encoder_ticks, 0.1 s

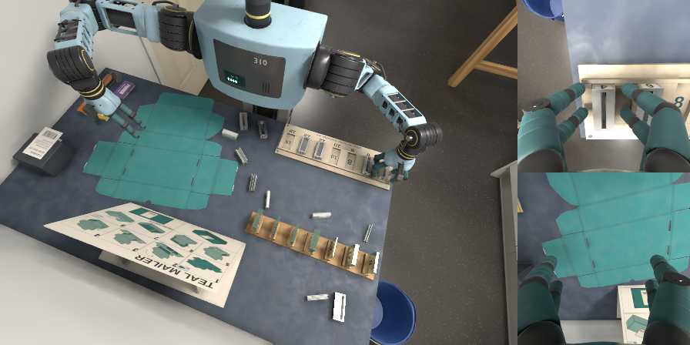R joints 115 93 -102 132 98 -100 -50, 332 -340 202, 0 0 -100, 0 100 0, 112, tips 19 -66 131, 19 66 131, -19 66 131, -19 -66 131. L joints -55 12 69 132 -123 103 -124, 105 505 42, 2 1 -100, -2 -100 -1, 45, tips 19 30 131, 19 -31 131, -19 -29 131, -19 30 131. Torso joints 675. Base. Camera 624 208 830, -41 -14 -90, -35 94 2
3355,3103,888,3551,3162,906,1482,112,19,-66,131,19,66,131,-19,66,131,-19,-66,131,1422,2190,2829,3553,645,3215,637,45,19,30,131,19,-31,131,-19,-29,131,-19,30,131,675,0,0,2048

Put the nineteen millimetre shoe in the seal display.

3355,3103,888,3551,3162,906,1482,112,19,-66,131,19,66,131,-19,66,131,-19,-66,131,1420,2229,2871,3564,690,3276,667,44,19,31,131,19,-30,131,-19,-30,130,-19,31,131,675,0,0,2048
